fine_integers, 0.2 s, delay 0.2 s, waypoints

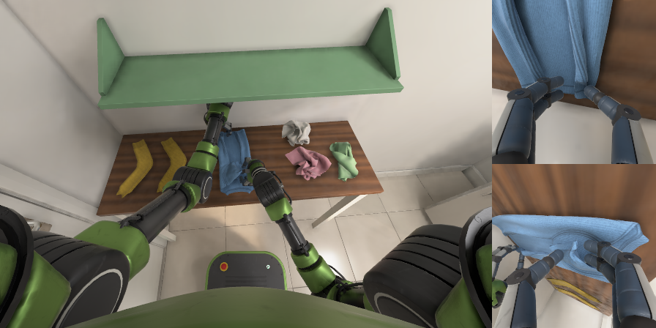R 483 9 841, 42 36 -83, -89 -1 -45, 30, tips 0 -24 145, 12 23 146, -12 23 147. L 709 116 833, 16 -20 -97, -3 98 -20, 30, tips 0 24 146, 12 -23 147, -12 -23 147. Base. Camera 102 0 1531, 52 0 -85, 0 -100 0
48262,869,84070,-18979,17160,-919,2975,0,-2406,14527,1152,2283,14644,-1151,2275,14672,70908,11634,83279,-711,29706,-3016,3000,0,2416,14564,1151,-2305,14691,-1152,-2282,14668,0,0,0

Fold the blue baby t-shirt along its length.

48216,632,84611,-19347,17464,-910,3001,0,-2437,14588,1151,2332,14712,-1151,2261,14678,70895,9489,83262,-750,29438,-3410,3099,0,2405,14568,1152,-2359,14657,-1152,-2313,14679,0,0,0
